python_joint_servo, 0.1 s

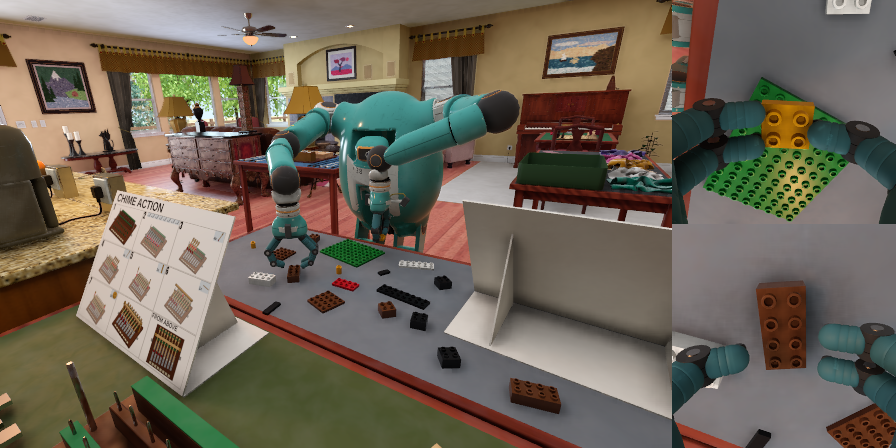R joints 86 15 -72 42 80 -81 -80, 575 -21 33, 0 0 -100, -55 84 0, 42, tips 0 -30 130, 12 29 131, -12 29 131. L joints 91 55 -95 122 -97 68 98, 348 128 60, -2 -1 -100, 98 21 -2, 25, tips 0 23 129, 12 -19 130, -12 -19 130. Torso joints 481. Base. Camera 1206 507 436, -80 -49 -33, -51 86 -4
right.servo_j([1.499, 0.262, -1.252, 0.735, 1.403, -1.416, -1.391])
right.gripper.move(0.042)
right.move_thumb(0.000, -0.030, 0.130)
right.move_index(0.012, 0.029, 0.131)
right.move_middle(-0.012, 0.029, 0.131)
left.servo_j([1.594, 0.965, -1.651, 2.129, -1.697, 1.187, 1.715])
left.gripper.move(0.025)
left.move_thumb(0.000, 0.023, 0.129)
left.move_index(0.012, -0.019, 0.130)
left.move_middle(-0.012, -0.019, 0.130)
torso.move(0.481)
base.move(0.000, 0.000, 0.000)

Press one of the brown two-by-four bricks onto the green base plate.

right.move_thumb(0.000, -0.029, 0.130)
left.servo_j([1.601, 0.799, -1.640, 2.031, -1.705, 1.198, 1.547])
left.gripper.move(0.011)
left.move_thumb(0.000, 0.013, 0.124)
left.move_index(0.012, -0.011, 0.127)
left.move_middle(-0.012, -0.012, 0.127)
